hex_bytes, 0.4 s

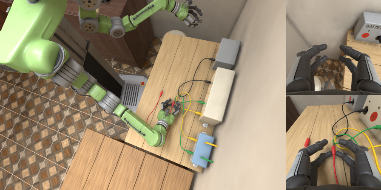R -16 971 225, 36 48 80, 91 0 -41, 27, tips 18 -22 147, 18 21 146, -18 13 145, -18 -11 145. L 163 890 726, 81 57 -14, -16 0 -99, 32, tips 18 23 146, 18 -24 146, -18 -24 147, -18 24 147. Base. Camera 1847, -19 94 28, 98 20 0

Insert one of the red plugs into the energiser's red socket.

8B480270C800800800C8D800800800800800800800800800800800800800800800800800800C00800800800800800800800800800800800800800800800
